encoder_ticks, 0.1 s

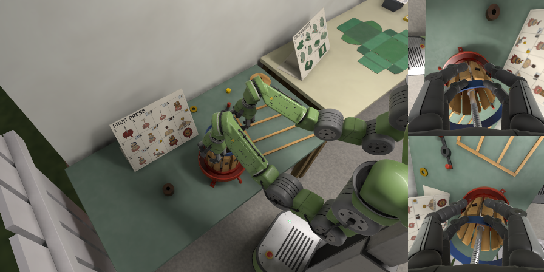R joints -17 4 70 39 131 128 -29, 590 -58 218, 19 0 -98, -98 0 -19, 29, tips 19 -23 147, 18 23 146, -18 23 147, -18 -23 147. L joints -5 3 60 56 51 -138 -122, 589 159 219, 19 1 -98, 98 0 19, 30, tips 19 23 147, 18 -23 146, -18 -23 147, -18 23 146. Torso joints 775. Base. Camera 242 636 1220, 35 -44 -83, -78 -62 0
1855,2094,2845,2488,3537,3501,1713,29,19,-23,147,18,23,146,-18,23,147,-18,-23,147,1987,2082,2734,2685,2627,473,655,30,19,23,147,18,-23,146,-18,-23,147,-18,23,146,775,0,0,2048

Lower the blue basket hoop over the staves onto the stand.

1852,2086,2813,2509,3564,3465,1740,30,19,-22,147,18,23,147,-18,16,145,-18,-18,146,1985,2075,2699,2707,2600,519,625,30,19,23,147,18,-23,147,-18,-19,146,-18,18,145,775,0,0,2048
